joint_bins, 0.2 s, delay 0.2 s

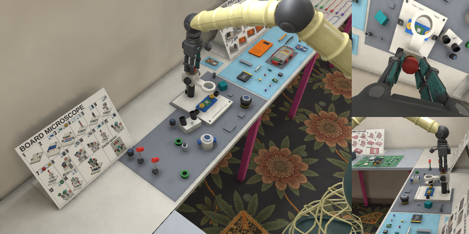R joints 128 -2 -33 79 32 -59 165, 851 -465 203, 0 1 -100, 39 92 1, 37. Torso joints 577. Camera 677 793 1204, 13 -67 -73, -98 -20 0

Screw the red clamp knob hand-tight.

129 129 130 128 126 129 122 118 128
